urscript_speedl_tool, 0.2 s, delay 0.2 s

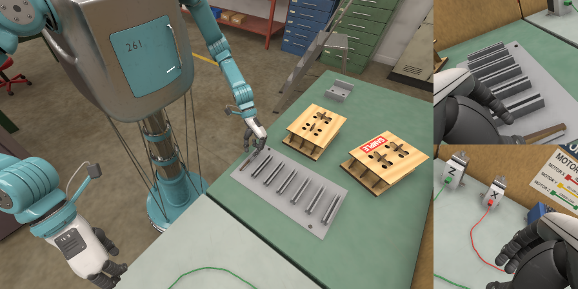R -215 470 112, 12 99 8, 56 0 -83, 23, tips 15 28 124, 21 65 126, 4 66 125. L 121 648 542, -21 92 -33, -80 3 60, 9, tips 15 -30 124, 16 -64 125, 7 -43 74. Base. Camera 1587, -2 74 67, 100 2 0

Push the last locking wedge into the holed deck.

speedl(in_tool([0.000, 0.000, 0.000, 0.00, 0.00, 0.00]), a=5) # right
rq_move(195) # right
set_thumb([0.000, 0.000, 0.000]) # right
set_index([0.000, 0.000, 0.000]) # right
set_middle([0.000, 0.000, 0.000]) # right
speedl(in_tool([0.001, -0.002, 0.069, 0.00, 0.00, 0.00]), a=5) # left
rq_move(231) # left
set_thumb([0.000, 0.000, 0.000]) # left
set_index([0.000, 0.000, 0.000]) # left
set_middle([0.000, 0.000, 0.000]) # left
set_base([0.000, 0.000, 0.00])
